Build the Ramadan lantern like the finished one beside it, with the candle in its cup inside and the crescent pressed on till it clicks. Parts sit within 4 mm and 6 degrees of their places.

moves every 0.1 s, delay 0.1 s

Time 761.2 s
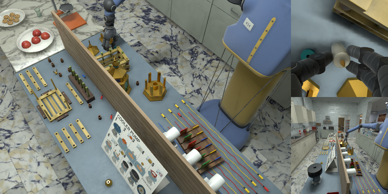C557 R432836588491599489440486421021t500478677i515521679m485522678e524700647

Rt500506498i500494498m500497499
Rt500510496i500492497m500495498
Rt500509497
Rm500495498
hold
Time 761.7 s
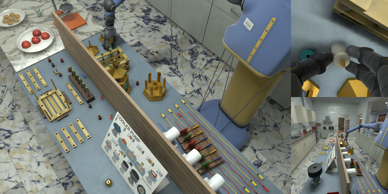C557 R432836588491599489440486421020t500478677i515521678m485521678e524700647

R501495499t500509497m500495498
R501491499i500492498
R502486499
R502482500
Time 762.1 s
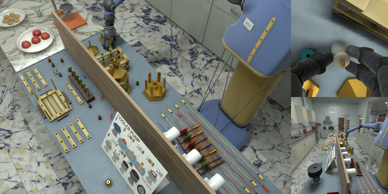C557 R432834588491599489440486421020t500478677i515521679m485520678e525699647

R501484500e499495498
R501488500
R501493499
hold
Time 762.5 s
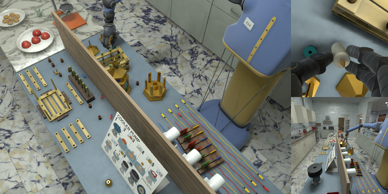C557 R432829588491599489440486421020t500478677i515521679m485520678e525697648

hold
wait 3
R502497500
hold
hold
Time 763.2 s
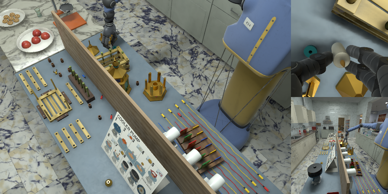C557 R433828588491599489440486421020t500478677i515521679m485520678e526697648

R502498500
hold
R502497500
R502490500
R502480499
R503466497
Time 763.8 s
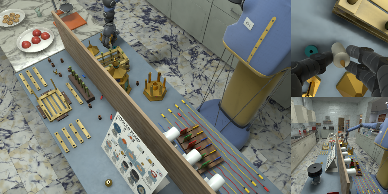C557 R433827588491599489440486421020t500478677i515521679m485520678e526697649

R504454495
R505444494e505489505
R508439491t500510497i500491497m500494498e504486503
R515441484501499499500t500511496i500490497m500493498
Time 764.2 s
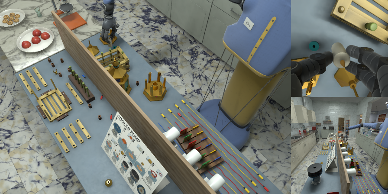C557 R434806586491599489440485421020t500478677i515521679m485520678e531692654

R523449475501496499500
R532466464500493499500
R540483457500491499500
R544493454500489499500e495495494
